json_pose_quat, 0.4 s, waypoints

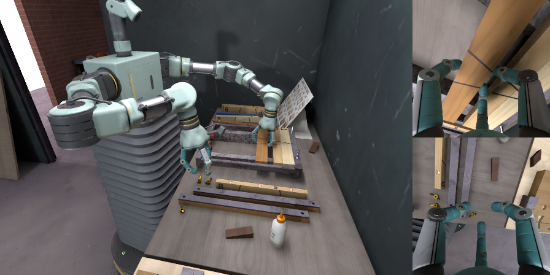R 482 -219 219, 24 0 -97, -11 -99 -3, 44, tips 0 -30 147, 26 15 146, -26 15 147. L 593 272 79, -5 1 -100, 33 95 -1, 50, tips 0 29 144, 41 -23 147, -22 -8 143. Base. Camera 759 -761 663, -38 79 -48, 91 42 -3
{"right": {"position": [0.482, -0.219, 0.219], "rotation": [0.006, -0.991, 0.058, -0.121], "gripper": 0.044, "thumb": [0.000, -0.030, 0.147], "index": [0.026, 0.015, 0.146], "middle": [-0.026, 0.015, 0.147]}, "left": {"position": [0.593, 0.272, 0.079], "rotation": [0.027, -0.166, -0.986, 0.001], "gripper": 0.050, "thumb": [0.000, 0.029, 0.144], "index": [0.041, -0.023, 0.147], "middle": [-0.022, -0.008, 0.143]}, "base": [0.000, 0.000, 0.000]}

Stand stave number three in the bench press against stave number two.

{"right": {"index": [0.025, 0.014, 0.146]}, "left": {"position": [0.593, 0.272, 0.080], "gripper": 0.057, "thumb": [0.000, 0.033, 0.144], "index": [0.045, -0.025, 0.147], "middle": [-0.025, -0.010, 0.143]}, "base": [0.000, 0.000, -0.001]}
